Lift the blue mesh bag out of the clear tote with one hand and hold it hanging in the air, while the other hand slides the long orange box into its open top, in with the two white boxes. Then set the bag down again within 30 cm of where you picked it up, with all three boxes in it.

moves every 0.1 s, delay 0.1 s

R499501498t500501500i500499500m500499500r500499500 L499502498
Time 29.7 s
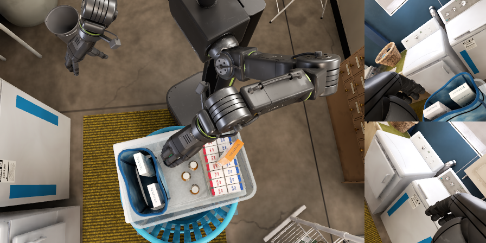C577 R426673336500600500414500449081t513490603i518589604m503590605r489590602l476588586e449633421 L495659275500600500586500551081t513510603i518411604m503410605r489410602l476412586e575645313

R499501498t502513501i500498500m500486500r500490501l497507495 L499501498
Rt503519501i500486503m500480500r500483502l496506496
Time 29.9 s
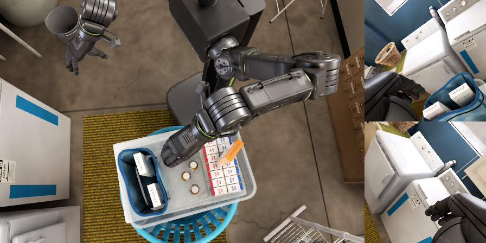C577 R426673336500600500414500449081t513491604i518588605m503588605r489589602l476588586e449633421 L494660275500600500586500551081t513510603i518411604m503410605r489410602l476412586e575645313

Ri500480503m500482500r500484501l496506496
Rt502508500i500480502m500485500r500487499l497506495
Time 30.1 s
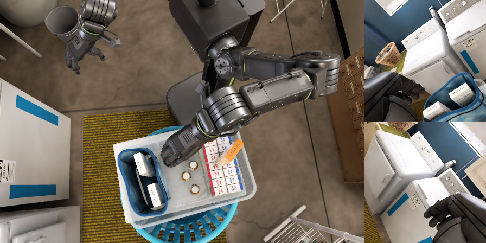C577 R426673336500600500414500449060t515504605i518580606m503574605r489577604l473593583e449633421 L495659275500600500586500551081t513510603i518411604m503410605r489410602l476412586e575645313

Ri500485500m500490500r500492498l498506495
Ri500490499
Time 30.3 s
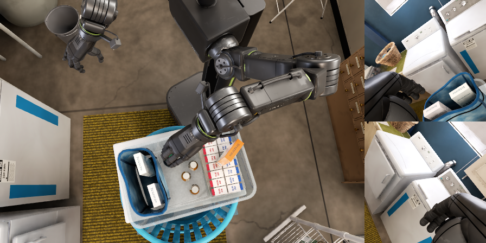C577 R426673336500600500414500449045t516509605i518566607m503565606r490569603l472596579e449633421 L495659275500600500586500551081t513510603i518411604m503410605r489410602l476412586e575645313

Ri500493498
Ri500495498
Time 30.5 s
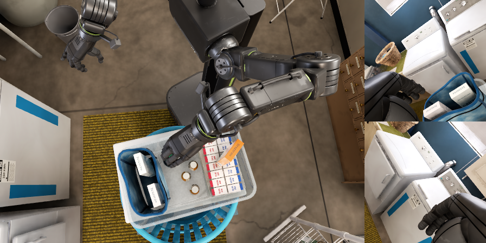C577 R426673336500600500414500449039t516509605i518560607m503561605r490567602l471599577e449633421 L495659275500600500586500551081t513510603i518411604m503410605r489410602l476412586e575645313

hold
R499501497
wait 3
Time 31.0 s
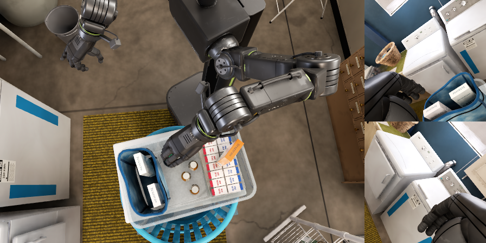C577 R426673336500600500414500449037t516509605i518556605m503561605r490566602l471599577e449633421 L495659275500600500586500551081t513510603i518411604m503410605r489410602l476412586e575645313

hold
hold
R499501497
R499502495
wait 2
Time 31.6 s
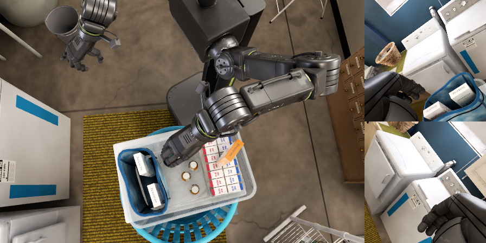C577 R426673336500600500414500449037t516509605i518556605m503561605r490566602l471599577e449633421 L495659275500600500586500551081t513510603i518411604m503410605r489410602l476412586e575645313

hold
hold
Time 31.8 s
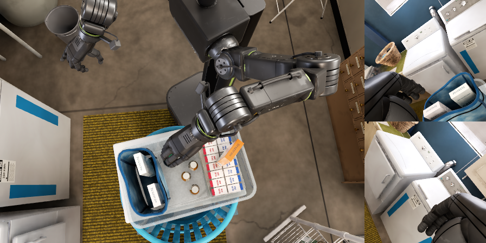C577 R426673335500600500414500449037t516509605i518556605m503561605r490566602l471599577e449633420 L495659275500600500586500551081t513510603i518411604m503410605r489410602l476412586e575645313

R501504493499497502500l500501499 L502503498499502500500t500499501i500501501m500502500r500502500l500501501
R503507488497495504500e498499510 L506505498498505500500t500493501i500507501m500507500r500507500l500505503
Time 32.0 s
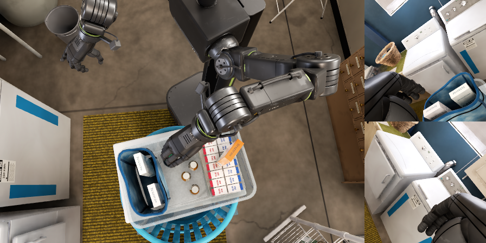C577 R426673335500600500414500449037t516509605i518556605m503561605r490566602l471599577e449633420 L495659275500600500586500551081t513510603i518411604m503411605r489410602l476412586e575645313

R507511481494491508500e494501509 L511508498497509500500t500490501i500510501r500508500l500506503
R509513476492488510500e491502508 L515509498495512500500t500494502i500503501m500503500r500507500l500506503
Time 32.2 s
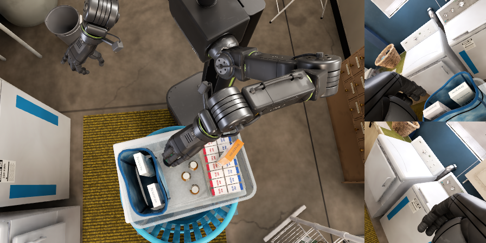C577 R427674333497600497416496446037t516509605i518556605m503561605r490566602l471600576e449634420 L496660275500600498588501548077t513506604i518417606m503415605r490415602l476415588e576646312

R511515472491486511500e490503507 L517511499494514500500t500498500i500496499m500502500r500501500l501500500
R511516472490486511500e489505505 L518512499494514500500t500497500i500500499m500505500r500504500l500501501
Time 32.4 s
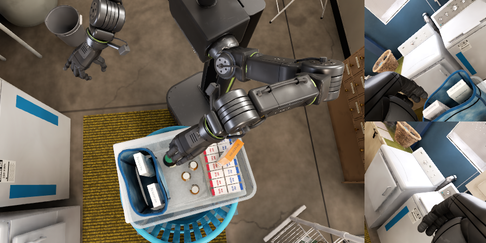C577 R429676329490599492421487440037t516509605i518556605m503561605r490566602l471600576e447635420 L499662275499600495591503541072t513502605i518418606m503417605r490419602l476419589e579650311

R511516472490485511500e489505503 L519512500494515500500t500498499i500501499r500503500l500503501e523523503
R511516472490485511500e493504502 L518512500494515500500t500498499i500502499m500504500e522519507
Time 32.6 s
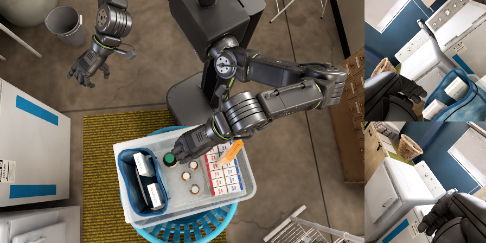C577 R431679324485598485428478434037t516509605i518556605m503561605r490566602l471600576e445636419 L502664275499600491594504533068t513500605i518419606m503420605r490420602l477419589e583654310

R511516472490485512500e493505499 L519511500494516500500i500503500e522519508
R511517472490485512500e491507497 L519512500494515500500t500494501m500503500e520519508
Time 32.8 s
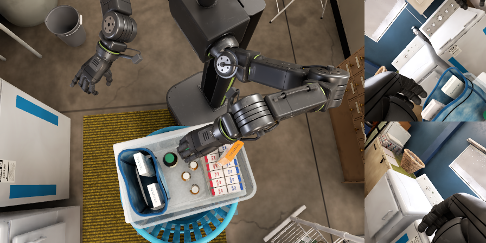C577 R432681319480595478436470430037t516509605i518556605m503561605r490566602l471600576e443637418 L506665276497599487597506523066t513499604i518419605m503422605r490422602l477421590e586658310

R511517472490485512500e491507495 L519512499494515499500t499500500m500501500l501501501e520517511
R511517471490485511500 L519513499493515499500t500501500i500501500m500499500e519515514
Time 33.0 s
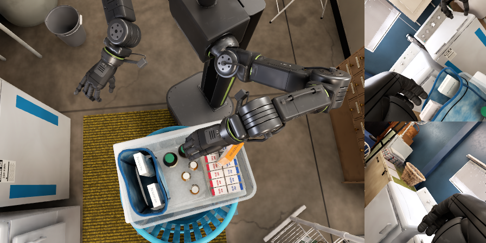C577 R434684315475592470445461426037t516509605i518556605m503561605r490566602l471600576e441639416 L509667276496599483599507514061t513497605i518422606m503423605r490422602l477421590e589661310

R511517471490485510500 L519512499493515499500m500499500e518513516
R511517471491484510500 L519512499494515500500l500499500e518517513
